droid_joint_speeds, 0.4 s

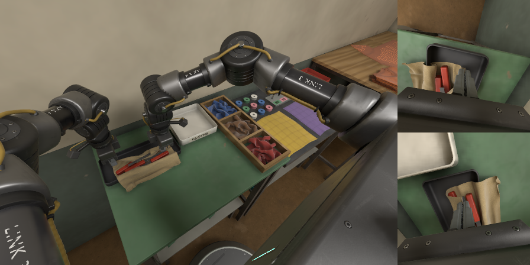R joints 97 -8 -119 69 -63 11 84, 582 8 42, 10 0 -99, -99 9 -10, 2. L joints 94 12 -118 63 -67 15 48, 636 187 30, 1 0 -100, 100 -10 1, 2. Torso joints 754. Base. Camera 161 175 615, 52 -43 -74, -60 -80 5

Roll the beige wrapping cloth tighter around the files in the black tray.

[0.06, -0.03, 0.00, -0.20, -0.07, 0.26, -0.18, 0.96, 0.05, 0.01, 0.02, 0.01, -0.05, 0.03, 0.00, 0.97, 0.000, 0.000, 0.000, 0.000]
